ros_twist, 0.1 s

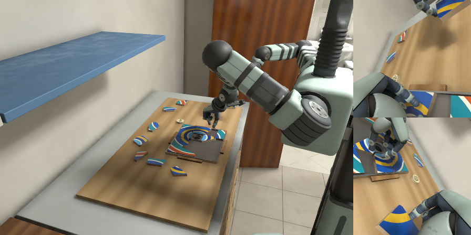R 416 -240 105, 0 1 -100, 85 52 0, 22, tips 13 15 105, 12 62 105, 6 38 52, -8 36 47. L 432 -66 71, 0 0 -100, -87 49 0, 8, tips 12 -25 105, 13 -54 105, 5 -37 62, -8 -34 56. Base. Camera 67 920 639, 43 -78 -46, -88 -48 0

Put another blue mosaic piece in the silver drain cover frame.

right_twist: {linear: {x: 0.010, y: 0.169, z: -0.056}, angular: {x: 0.00, y: 0.00, z: -0.41}}
right_gripper: {position: 0.007}
right_thumb: {thumb_x: 0.000, thumb_y: 0.000, thumb_z: 0.000}
right_index: {index_x: 0.000, index_y: 0.000, index_z: 0.000}
right_middle: {middle_x: 0.000, middle_y: 0.000, middle_z: 0.000}
right_ring: {ring_x: 0.000, ring_y: 0.000, ring_z: 0.000}
left_twist: {linear: {x: 0.133, y: 0.104, z: -0.006}, angular: {x: 0.00, y: 0.04, z: 0.24}}
left_gripper: {position: 0.022}
left_thumb: {thumb_x: -0.001, thumb_y: 0.034, thumb_z: 0.000}
left_index: {index_x: 0.006, index_y: -0.035, index_z: 0.000}
left_middle: {middle_x: 0.000, middle_y: 0.000, middle_z: 0.000}
left_ring: {ring_x: 0.000, ring_y: 0.000, ring_z: 0.000}
cmd_vel: {linear: {x: 0.000, y: 0.000}, angular: {z: 0.00}}
